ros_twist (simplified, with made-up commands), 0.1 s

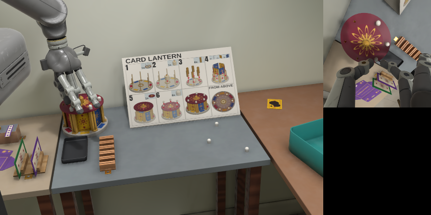R 609 20 135, -5 -5 -100, -71 -70 7, 16, tips 0 -21 176, 30 117 164, 0 19 178, -30 122 159. Camera -506 -407 688, 88 11 -46, 9 -99 -6

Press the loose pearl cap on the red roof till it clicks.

twist: {linear: {x: 0.000, y: 0.000, z: 0.000}, angular: {x: 0.00, y: 0.00, z: 0.00}}
gripper: {position: 0.008}
thumb: {thumb_x: 0.000, thumb_y: 0.000, thumb_z: 0.000}
index: {index_x: 0.000, index_y: 0.000, index_z: 0.000}
middle: {middle_x: 0.000, middle_y: 0.000, middle_z: 0.000}
ring: {ring_x: 0.000, ring_y: 0.000, ring_z: 0.000}
